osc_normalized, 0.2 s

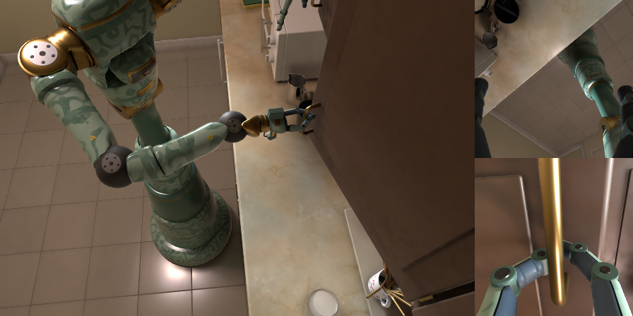R 519 124 1451, 65 76 -7, -76 65 0, 0, tips 0 2 93, 0 4 97. L 349 276 1539, 0 0 -100, 0 -100 0, 83, tips 0 50 96, 0 -49 97. Camera 701 -312 2064, -34 36 -87, 76 64 -3

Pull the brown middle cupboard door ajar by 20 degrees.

[-0.042, -0.087, -0.002, -0.003, 0.004, 0.044, 0.99, 0.000, 0.000, 0.000, 0.000, 0.000, 0.000, -0.001, -0.002, 0.001, 0.000, 0.000, 0.000, -1.00, 0.000, 0.000, 0.000, 0.000, 0.000, 0.000]
